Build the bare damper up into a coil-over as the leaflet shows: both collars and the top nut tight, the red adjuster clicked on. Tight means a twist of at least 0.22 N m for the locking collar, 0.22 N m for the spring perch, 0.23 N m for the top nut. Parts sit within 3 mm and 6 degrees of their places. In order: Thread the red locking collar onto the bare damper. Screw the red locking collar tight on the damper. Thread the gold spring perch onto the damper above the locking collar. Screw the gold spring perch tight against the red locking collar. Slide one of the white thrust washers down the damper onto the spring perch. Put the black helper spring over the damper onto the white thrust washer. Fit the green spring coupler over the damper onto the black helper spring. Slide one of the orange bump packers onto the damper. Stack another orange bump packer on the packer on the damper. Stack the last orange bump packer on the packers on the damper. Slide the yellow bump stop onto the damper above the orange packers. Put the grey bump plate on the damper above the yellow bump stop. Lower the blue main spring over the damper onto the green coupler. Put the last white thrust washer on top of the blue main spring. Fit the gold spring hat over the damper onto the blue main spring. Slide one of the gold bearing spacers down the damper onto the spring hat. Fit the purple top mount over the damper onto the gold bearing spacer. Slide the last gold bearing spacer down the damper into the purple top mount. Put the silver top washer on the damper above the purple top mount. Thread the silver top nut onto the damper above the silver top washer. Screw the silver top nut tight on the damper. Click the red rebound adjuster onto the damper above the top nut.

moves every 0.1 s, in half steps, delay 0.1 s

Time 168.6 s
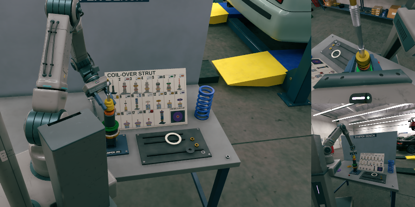C538 R463703498559558443431499428041e430592487

hold
hold
R500500500500500502515
hold
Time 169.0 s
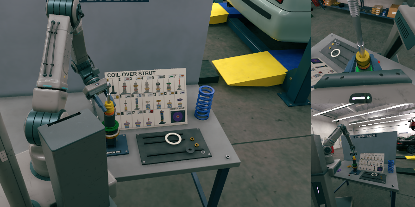C538 R463705498559558443431499428041e430593488

hold
hold
R497496503
R487478513
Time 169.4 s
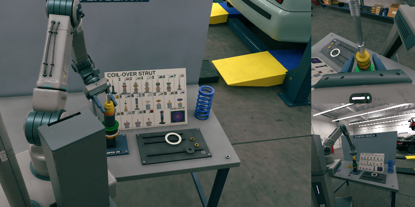C538 R463704498558558443431499428056e430593488

R477458526
R480446544503498503500
R496448561508494506500
R534474566511490510500
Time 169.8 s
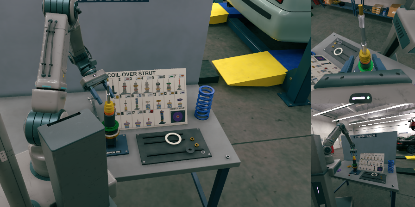C538 R460695507558561446432499426056e429589484

R572504561512488514500e545502497
R595526545512488514500
R602534529509488510503
R601538509506488507500
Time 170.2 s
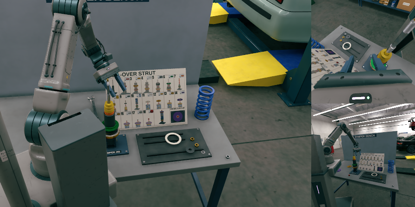C538 R475697516556569454438499422056e436590484

R601544494503490503500
R600546478502492500500
R596548471500494498500
R592548465499494496500
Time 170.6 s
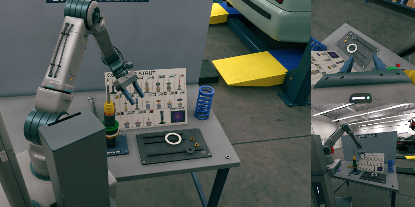C538 R498707513558571459443499418059e447595486

R592550463499496496500
R590552464499496496500e548534513
R589552466
R589554468500498498500
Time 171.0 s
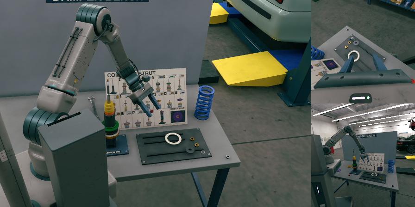C538 R517718506560569460445499416059e457602489

R590556470
R589558475500498500500
R589558477
R587560477500500502500
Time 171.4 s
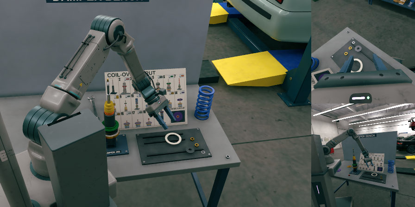C538 R533729500560569460446499416059e465610491

R586562479
R584566482502502501500
R576570482502502501500
R554566485
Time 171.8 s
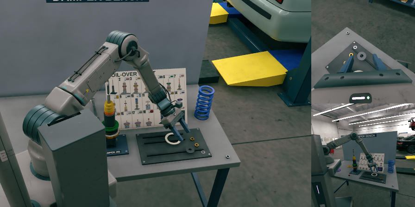C538 R551742496559570460445498417059e477624492

R531554491e526550498
R512530497e516526496
Re504508499
hold
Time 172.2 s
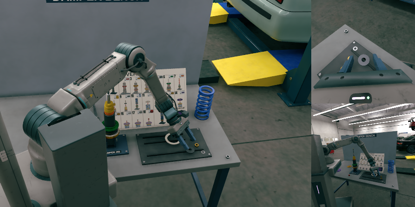C538 R557752494559570460445499417059e484635491

hold
hold
R500500500
R501508498
R507524494
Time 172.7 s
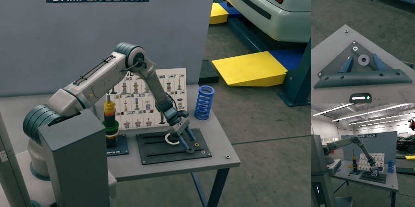C538 R557752494559570460445499417059e484635491

R509536494
R507538496
R502528500
R500514498
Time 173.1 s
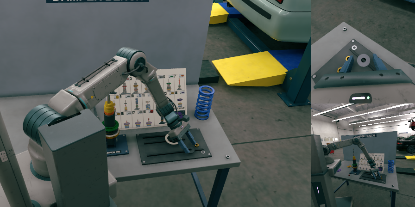C538 R558758493559570460445499417059e485641492

hold
R500500500
R500500500500500500479
hold
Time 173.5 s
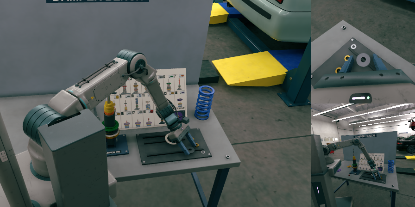C538 R558760493559570460445499417059e485642492

hold
hold
R498496500
R498474500500500500495
R492448502
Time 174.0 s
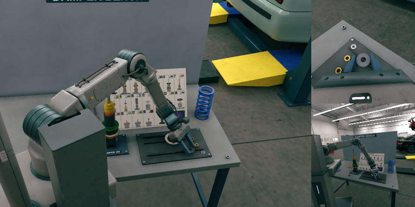C538 R558759493559570460445499417042e485641492

R474424502502498500500
R453416501
R437414503500496500500e457408492
R431418502498496500500
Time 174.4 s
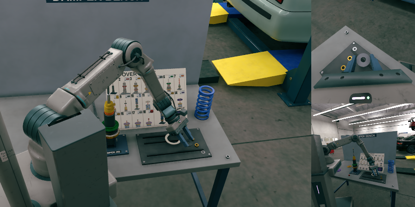C538 R552744493560571462446500416042e477623491

R429422503498496500500
R427422503498496500500
R427422503
R427420503500496500500
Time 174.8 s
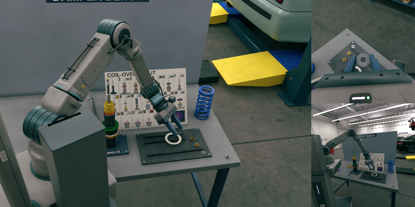C538 R539729494561570463449499414042e469610489

R427420505
R429420505498498500500
R432420506498498500500
R432418508
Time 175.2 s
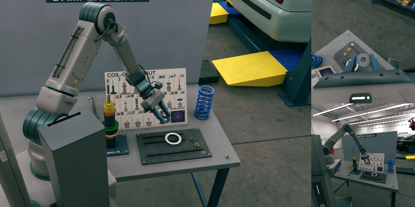C538 R524712495562570465451499413042e457595482

R432416510500498500500
R434414510e462446443
R439414511
R441414512
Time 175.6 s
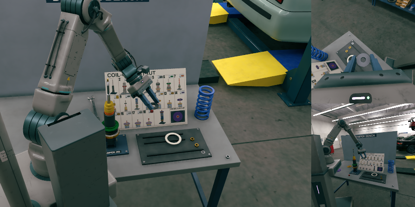C538 R508693498562570466453500412042e445579468

R435416513
R429420511
R423426504500498500500
R418432501498496500500
